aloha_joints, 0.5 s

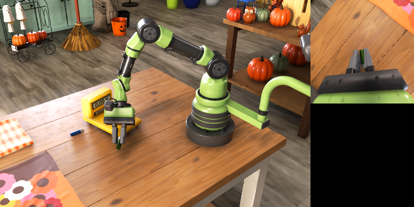R joints 29 54 105 65 48 19, 352 -65 91, 42 50 -76, 76 -65 -1, 13. Camera 790 691 737, -53 -68 -51, -79 61 -1
[0.508, 0.950, 1.835, 1.127, 0.836, 0.337, 0.13]

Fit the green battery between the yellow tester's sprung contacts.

[0.775, 0.853, 1.976, 1.259, 0.714, 0.345, 0.00]
